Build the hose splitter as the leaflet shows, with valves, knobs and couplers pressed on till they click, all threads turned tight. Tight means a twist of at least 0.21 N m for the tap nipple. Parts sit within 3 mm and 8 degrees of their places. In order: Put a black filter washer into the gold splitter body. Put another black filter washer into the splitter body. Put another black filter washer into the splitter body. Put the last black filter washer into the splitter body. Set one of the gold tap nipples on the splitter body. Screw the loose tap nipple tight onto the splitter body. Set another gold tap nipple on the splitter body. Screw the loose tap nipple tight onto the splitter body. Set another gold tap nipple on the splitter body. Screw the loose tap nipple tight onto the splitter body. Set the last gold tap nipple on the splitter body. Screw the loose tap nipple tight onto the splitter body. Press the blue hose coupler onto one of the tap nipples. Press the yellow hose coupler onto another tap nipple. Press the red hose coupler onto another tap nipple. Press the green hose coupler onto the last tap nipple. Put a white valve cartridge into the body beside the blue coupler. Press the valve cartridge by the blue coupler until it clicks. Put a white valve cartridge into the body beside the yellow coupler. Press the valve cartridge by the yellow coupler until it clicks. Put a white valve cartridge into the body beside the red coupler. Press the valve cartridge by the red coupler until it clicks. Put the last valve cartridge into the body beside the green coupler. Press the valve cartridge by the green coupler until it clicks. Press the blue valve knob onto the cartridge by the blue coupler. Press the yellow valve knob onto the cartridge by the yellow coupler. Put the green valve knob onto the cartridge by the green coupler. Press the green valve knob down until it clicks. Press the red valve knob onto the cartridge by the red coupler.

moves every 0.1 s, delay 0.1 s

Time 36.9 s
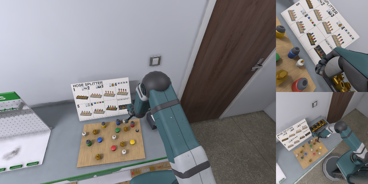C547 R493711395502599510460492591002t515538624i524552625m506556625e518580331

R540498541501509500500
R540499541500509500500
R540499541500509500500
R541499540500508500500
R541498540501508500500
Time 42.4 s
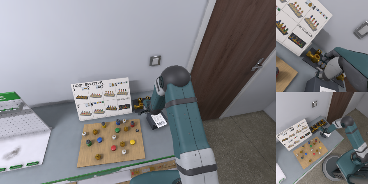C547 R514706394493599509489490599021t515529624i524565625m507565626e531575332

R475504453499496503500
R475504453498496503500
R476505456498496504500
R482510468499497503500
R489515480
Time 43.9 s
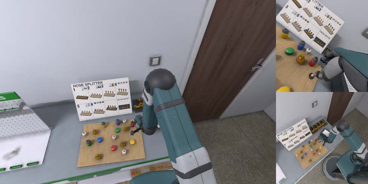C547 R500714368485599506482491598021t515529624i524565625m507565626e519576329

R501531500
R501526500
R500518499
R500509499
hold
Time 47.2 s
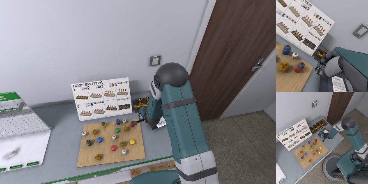C547 R508703380486599508492491599003t516537624i524554625m506555626e526568326

R533502544500508500500t499509497
R533502544500508500500
R533501543500508500500m500494497
R533502543500507500500
R533502543501507500500
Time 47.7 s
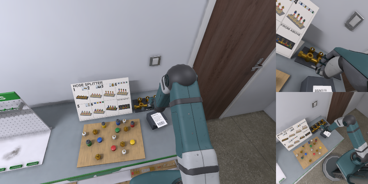C547 R524704402487599509507492599003t515537624i524554625m507555626e536574331

R533502543501506500500
R533501543501506499500
R533501543501505500500
R533502543501505500500
R532502543500505500500
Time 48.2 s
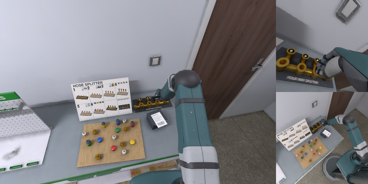C547 R540705425488599511517492598003t515537624i524554625m507555626e544584337

R532503542500505500500
R531506540501505500500
R528510536501504500500
R519517525
R509521512
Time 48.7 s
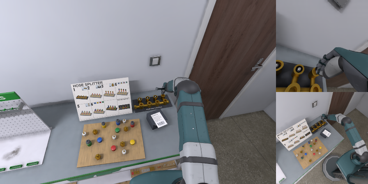C547 R555708445489599511525492596003t515537624i524554625m507555626e551600343

R503515503
R501506500
R501501500501500500500
hold
R500500500
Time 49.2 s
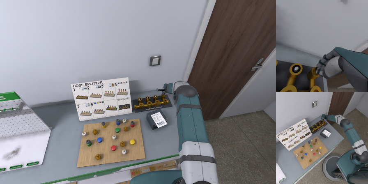C547 R557713447489599512526491596003t515537624i524554625m507555626e552608344

hold
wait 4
R500505500499498498500
R499510500499496497500
R499512500
R499510500
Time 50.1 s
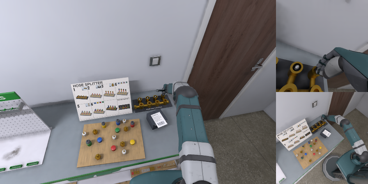C547 R557715447491599510523492597003t515537624i524554625m507555626e552610344

R500506499
hold
R500502500
hold
hold
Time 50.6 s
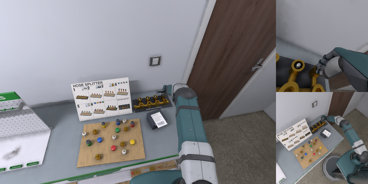C547 R557718447492599511522491597003t515537624i524554625m507556626e552613345

R500501500t500506498m499496498
R500500500t500502500i500499500m500499500
Rt500499500i500501500m500501500
Rt500497500i500503500m500503500
Rt500495500i500505500m500505500
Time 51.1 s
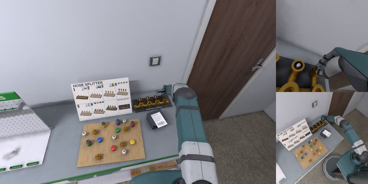C547 R557718447492599511522492597005t515536624i524555625m507556626e552612345

Rt500491500i501511500m500511500
Rt500490500i500509500m500510499
Rt500490500i500505500m500505499
Rt500498500i499501500m500500499
Rt500502500m500498500
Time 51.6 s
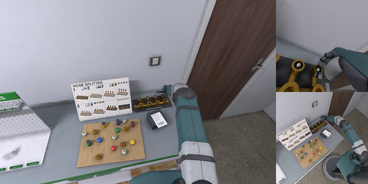C547 R557718447492599510522492597026t515525624i524565625m507567625e552612345

Rt500504500
hold
hold
hold
R500486500t500489500i500511500m500511500
R499473498
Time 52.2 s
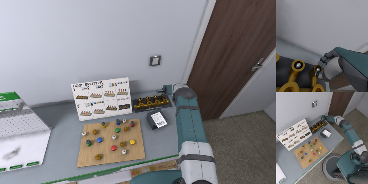C547 R557718447492599511522492597022t515529624i524565625m506565625e552612345

R491464490500498500500i500508500
R481467480499497499500
R471479470499495499500
R465494463499494499500
R462502460499493499500
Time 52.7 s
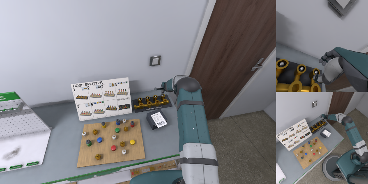C547 R550704440492599510518491598043t515518624i524575625m507576625e549594341

R461503460500492499500
R460503459500492499500
R460504459499492499500
R460504460499492499500
R460503460499491499500
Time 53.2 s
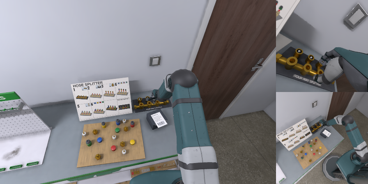C547 R531705419493599510504491599043t515518624i524575625m507576625e540582336

R460503459499491499500
R460503459500491499500
R460503460500490499500
R460503460500490499500
R460503459499489499500
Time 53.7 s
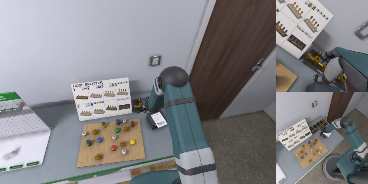C547 R511706398493599509487491599043t515518624i524575625m507576625e529576332

R460503459499489499500
R460503460500489499500
R460504459500488500500
R460503459500487499500
R460503459500487499500
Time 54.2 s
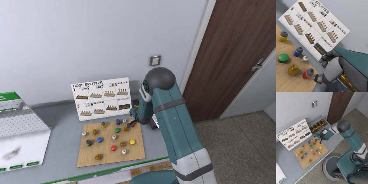C547 R491708377493600507467491594043t515518624i524575625m507576625e517573326

R460503459500487500500
R460503458500487500500
R460503458500486500500
R460503458500486499500
R460503458500486499500
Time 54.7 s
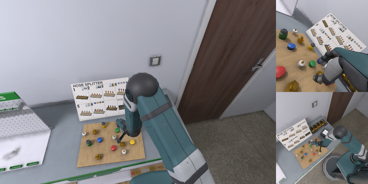C547 R472709356493600506446491583043t515518624i524575625m507576625e503573318

R460503458500485500500
R460503458501485500500
R461502458500486500500
R461503458500486500500
R462503459500486500500
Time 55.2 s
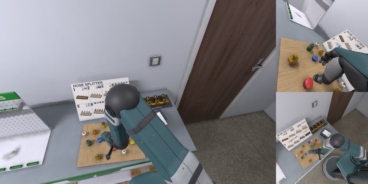C547 R452711335493600505426491566043t515518624i524575625m507576625e490574307

R468502466500488500500
R476501474500491500500
R487501485
hold
hold
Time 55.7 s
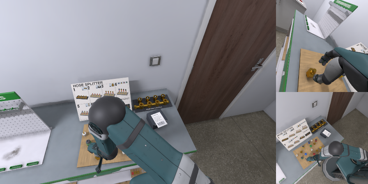C547 R438712321493600505415491552043t515518624i524575625m507576625e482575298

R499499499
hold
hold
hold
hold
R501508500
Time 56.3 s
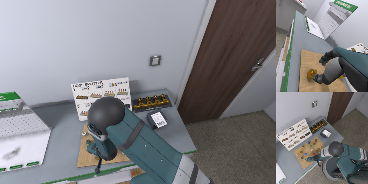C547 R438712320492600504415491552043t515518624i524575625m507576625e481575298

R501517500
R501525500
R501527501
R501523500
R500517500
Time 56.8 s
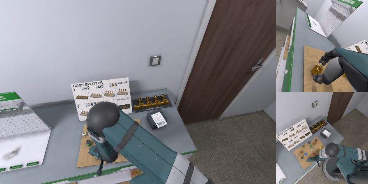C547 R438722320493600504415492552043t515518624i524575625m507576625e478583300

R500508500
hold
R501500500
hold
R500500500
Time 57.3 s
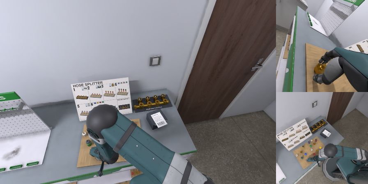C547 R438725320493600505415491552043t515518624i524575625m507576625e476588301

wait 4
Rt500505500i500495500m500496500
hold
Rt500505500i500495500m500496500
Rt500504500i500495500m500496500
Ri500495500m500496500
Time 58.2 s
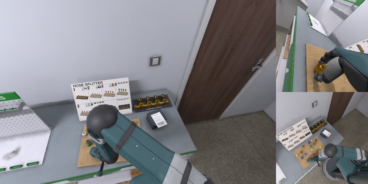C547 R438725320492600505415491552033t516523624i524570625m506572625e476588301

Rt500503500i500495500m500496500
Rt500506499i500496499
R500500500t502522494i499489497m499491497
Rt504537485i497482493m499484493
Rt505540482i497480492m499481491
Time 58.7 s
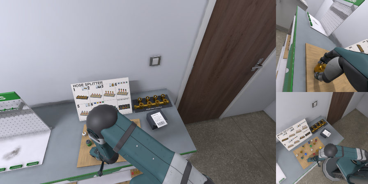C547 R438725320493600504415491552027t515526624i524566625m506568625e476588301

Rt505540482i497478492m500480492
Rm500480492
hold
Rt503533486i497484495m499480492
Rt502527490i497488496m499483494
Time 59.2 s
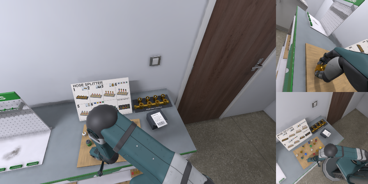C547 R438725320493600504415491552021t516529623i525562624m507568625e476588301

hold
hold
R501500500
hold
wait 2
R501486500
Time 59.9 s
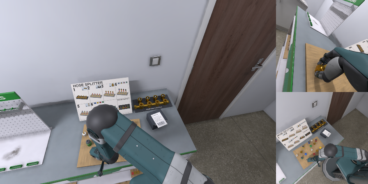C547 R438725320492600505415491552021t516528624i524562625m506568625e476588301

R502471502
R507462512500503500500t503531488i497487496m499483493
R514463524500507500500
R521474538500510500500t504534485i497485494m499481491
R526487546500512500500t504538483i497482493m500479491
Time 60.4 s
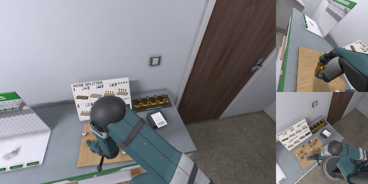C547 R441712325493600505418491556021t516529624i524562625m506568625e483575301

R529495550500513500500t504539481i497481492m500478490
R530495551500513500500
R530495551500512500500
R531495551500512499500
R530495551500512500500
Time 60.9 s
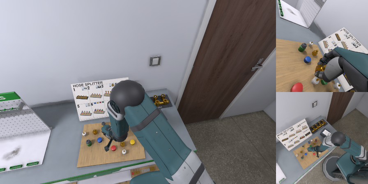C547 R456707352494600506434491574021t515529624i524562625m506568625e497572314

R531495551501512500500
R531495551501511500500
R531494551501511500500
R530494551500510500500
R531495550500510499500
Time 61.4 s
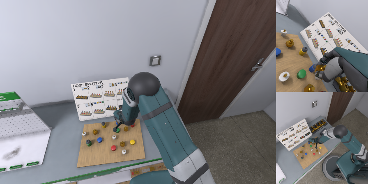C547 R469705375495600507449491585021t515529624i524562625m506568625e507573321

R531495550500509500500
R531495550501509500500
R530494551501509500500
R530495550501508500500
R530495550500508500500
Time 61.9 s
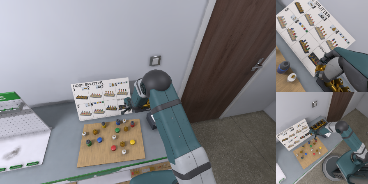C547 R486702404497600508465492593021t515529624i524562625m506568625e518578330

R531495550500508500500
R530494549501507500500
R529497548501506500500
R526508542501505500500
R522520534501504500500
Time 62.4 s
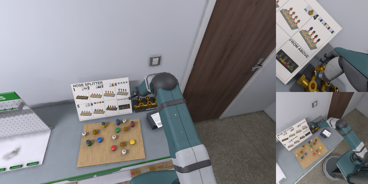C547 R499700427498600508477492597021t515529624i524562625m506568625e525586336

R514527520501503500500
R506526509
R501517502
Rt505537483i497484494m499479491
Rt504530488i498488496m499482493
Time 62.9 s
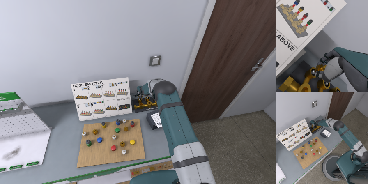C547 R505711436498600509481491598021t515529624i524562625m506568625e528601342

Rt503528489i498489496m499483493
Ri498488496
hold
hold
hold
R498506499
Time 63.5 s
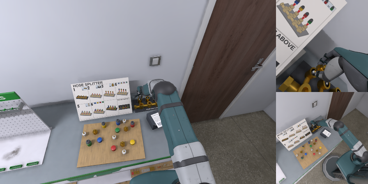C547 R505711436498600509481491598021t516529624i523562625m506568625e528601342

R496511498500499500500
R496513498
R498509499
R500506500
hold
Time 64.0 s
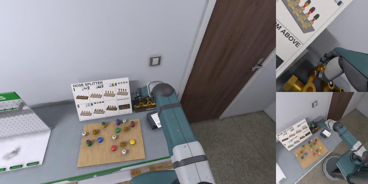C547 R504716436498600509480491598021t516529624i524562625m506568625e527604342

Rt503532487i498485495m500480491
Rt504535484i497483493m500478490
Rt503529489i498487495m500482493
Rt501510497i499496499m499494498
Rt500499500i500501500m499501500
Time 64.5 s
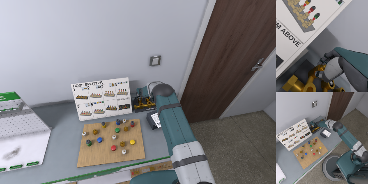C547 R504716436498600509480491598021t516529624i524562625m507568625e527605342

Rt500497500i500503500m499503500
Rt500495500i499505500m500505500
Rt500491500i500512500m500508500
Ri500511500m500506500
Rt500496501i500506500m500501500
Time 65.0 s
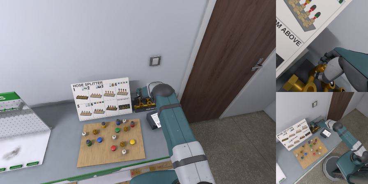C547 R504717436498600509480491598033t515523624i524569625m506574626e527605342

Ri500501500m500498500
Ri500499500
hold
hold
R488499498498498499500
R479499496496496499500
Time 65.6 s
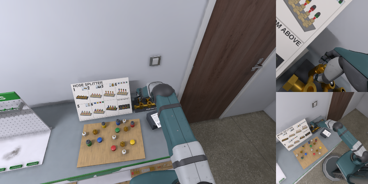C547 R504717436498600509480491598041t515519625i524575625m506575626e527605342

R483499491
R497499488
R514499493500502500500
R526500501500504500500
R532501506499505500500
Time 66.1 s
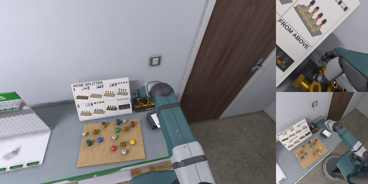C547 R502716432499600506478494597042t515519625i524575625m507578626e525603342

R533501508499506500500m499493499
R521500515m500493499
R505500523i499494500m500498500
R486501516500498500500
R474501503500496500500i500499500m500501500
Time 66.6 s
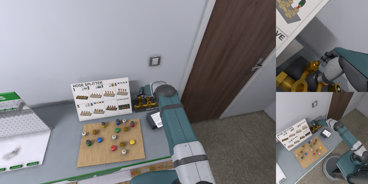C547 R510716440499600505484495599040t515519625i524574626m506573626e530607343

R469499495501495500500
R469499492501495500500
R481501484t505506500
R499501477t502504500
R516499484500502500500t500501500
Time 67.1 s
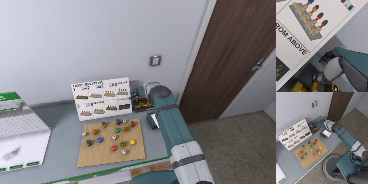C547 R499717435499600505477495597040t516519625i524574625m506574626e525607342

R527499497500504500500
R532501505499505500500
R533501507499506500500
R521501515m499494499
R506501523m500498499
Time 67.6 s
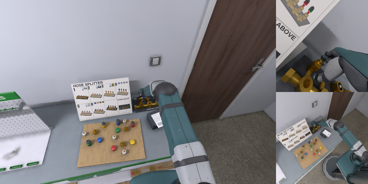C547 R511716435499600505484495599042t516520625i525578626m506575626e529603342

R486501516500498500500m500500499
R474500503500496500500m500501500
R468499495501495500500
R469499492501495500500
R481500484t505506499
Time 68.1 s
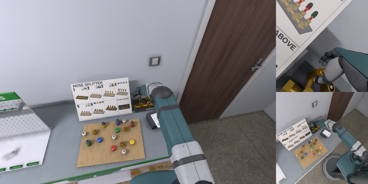C547 R501716439499600505478495598045t513515625i524574626m506574625e526609343

R499501476
R516499483500502500500t500501500
R527499497500504500500t499499500
R531501506499505500500
R533502508499506500500m499493499
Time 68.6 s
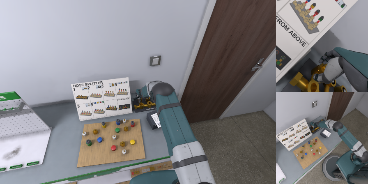C547 R505716433499600506480494598043t515520624i524574626m507581626e527603342

R522501515m499493499
R506500522m500498499
R486500516500498500500m500501500
R473501503500496500500
R468500495501495500500
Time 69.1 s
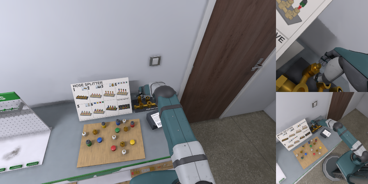C547 R506717440499600505481495598044t511516624i524574626m506574625e528609343

R469499492501495500500t505504500
R482500485t505506500
R499501477t502503500
R516499483500502500500t500501500
R527499496500504500500t499500500
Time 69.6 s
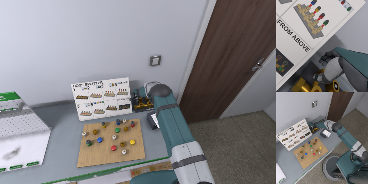C547 R499717432499600505477494597040t516520624i524574625m506574625e524605342

R532501505499505500500
R533501508499506500500m499493499
R521501515m499493498
R506501523i498494499m500498499
R486501517500498500500
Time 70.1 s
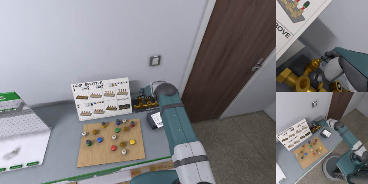C547 R511717438499600505484495599040t515519624i524575626m506573625e529604343

R476500504500496500500i499500500m500501501
R482499497i500501500
R492499498t505503500
Rt506505500
Rt506507500
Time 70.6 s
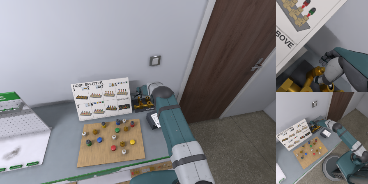C547 R504717439499600505481495598045t512515624i523574625m506574626e527609343

Rt505508500
R499500501t504509500
R498500501t504509499
R488500499500498500500t503510499
R477500496501496500500t503510499
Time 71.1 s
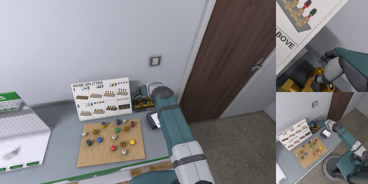C547 R504717439499600505480495598044t516516625i523574625m506574626e527609343

R482500486t501510499
R497500476500499500500t499502500
R514499482500502500500t498496500
R526500496500504500500t498495500
R532501505499505500500t498496500
